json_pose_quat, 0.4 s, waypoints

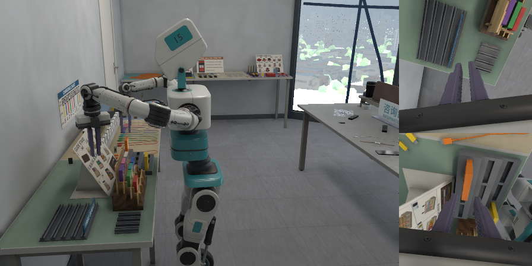R 400 -317 200, 0 34 -94, -100 1 0, 34. L 451 370 322, 1 -1 -100, -91 -42 -1, 14. Base. Camera 157 1817 864, -9 -95 -31, -100 10 0
{"right": {"position": [0.400, -0.317, 0.200], "rotation": [0.123, -0.693, 0.700, 0.123], "gripper": 0.034}, "left": {"position": [0.451, 0.370, 0.322], "rotation": [0.000, 0.842, -0.539, 0.007], "gripper": 0.014}, "base": [0.000, 0.000, 0.000]}

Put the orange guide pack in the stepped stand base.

{"right": {"position": [0.400, -0.320, 0.151], "rotation": [0.124, -0.690, 0.702, 0.122]}}
